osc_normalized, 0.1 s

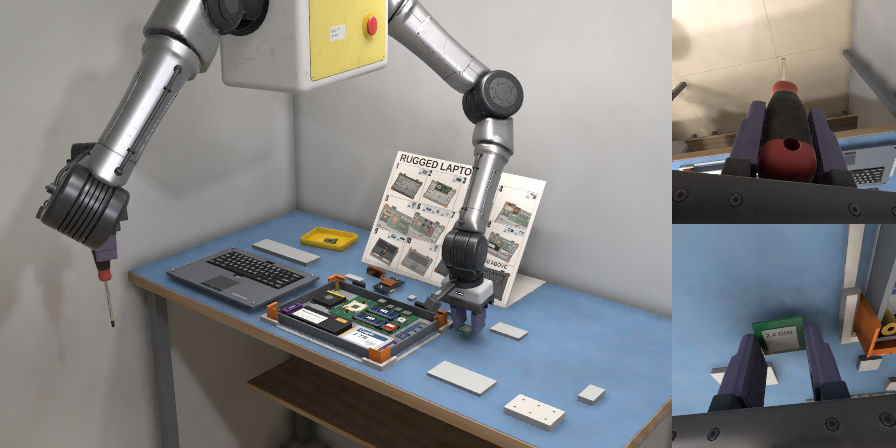R -257 -196 34, -3 -16 -99, 99 -17 0, 34. L 301 260 245, 0 0 -100, 84 -54 0, 31. Base. Camera -839 1282 829, 49 -80 -34, -86 -52 -1

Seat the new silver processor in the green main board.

[0.000, 0.000, 0.005, 0.000, 0.000, 0.000, 0.32, 0.000, 0.000, 0.000, 0.000, 0.000, 0.000, 0.53, 0.000, 0.000, 0.000]
